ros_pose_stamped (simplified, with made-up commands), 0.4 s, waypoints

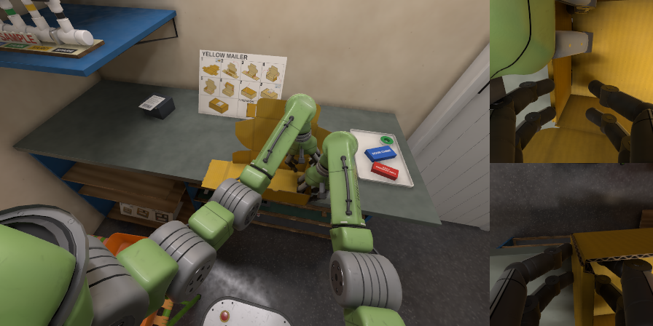R 531 -113 831, 0 9 -100, -3 100 9, 5, tips 18 -4 145, 18 17 145, -18 17 146, -18 -3 145. L 613 -76 889, 6 -24 -97, -3 97 -25, 37, tips 18 26 146, 18 -27 147, -18 -26 147, -18 26 147. Base. Head 14 50. Camera 104 18 1463, 63 16 -76, 24 -97 0
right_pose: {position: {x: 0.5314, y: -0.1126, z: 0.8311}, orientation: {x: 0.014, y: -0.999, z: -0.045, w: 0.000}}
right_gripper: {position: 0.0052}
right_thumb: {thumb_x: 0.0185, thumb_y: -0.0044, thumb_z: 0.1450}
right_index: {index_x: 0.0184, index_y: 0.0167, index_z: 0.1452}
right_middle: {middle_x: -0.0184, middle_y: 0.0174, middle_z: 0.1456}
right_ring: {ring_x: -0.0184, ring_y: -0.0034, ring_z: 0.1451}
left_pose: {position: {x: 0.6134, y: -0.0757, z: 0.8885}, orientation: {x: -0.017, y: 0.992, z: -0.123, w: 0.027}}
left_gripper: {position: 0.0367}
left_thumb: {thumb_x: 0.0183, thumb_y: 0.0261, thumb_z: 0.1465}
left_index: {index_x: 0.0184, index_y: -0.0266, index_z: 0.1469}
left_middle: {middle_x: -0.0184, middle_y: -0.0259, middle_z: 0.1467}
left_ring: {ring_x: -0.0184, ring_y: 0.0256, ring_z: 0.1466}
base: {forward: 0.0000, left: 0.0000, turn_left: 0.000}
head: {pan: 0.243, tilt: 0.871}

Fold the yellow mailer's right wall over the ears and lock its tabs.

right_pose: {position: {x: 0.5341, y: -0.1127, z: 0.8311}, orientation: {x: 0.014, y: -0.999, z: -0.046, w: 0.000}}
right_gripper: {position: 0.0000}
right_thumb: {thumb_x: 0.0184, thumb_y: -0.0003, thumb_z: 0.1429}
right_index: {index_x: 0.0184, index_y: 0.0084, index_z: 0.1423}
right_middle: {middle_x: -0.0184, middle_y: 0.0080, middle_z: 0.1425}
right_ring: {ring_x: -0.0184, ring_y: 0.0067, ring_z: 0.1401}
left_pose: {position: {x: 0.6132, y: -0.0730, z: 0.8882}, orientation: {x: -0.017, y: 0.994, z: -0.108, w: 0.027}}
left_gripper: {position: 0.0232}
left_thumb: {thumb_x: 0.0183, thumb_y: 0.0194, thumb_z: 0.1450}
left_index: {index_x: 0.0184, index_y: -0.0180, index_z: 0.1444}
left_middle: {middle_x: -0.0184, middle_y: -0.0182, middle_z: 0.1444}
left_ring: {ring_x: -0.0184, ring_y: 0.0169, ring_z: 0.1441}
base: {forward: 0.0000, left: -0.0001, turn_left: 0.000}
head: {pan: 0.241, tilt: 0.870}
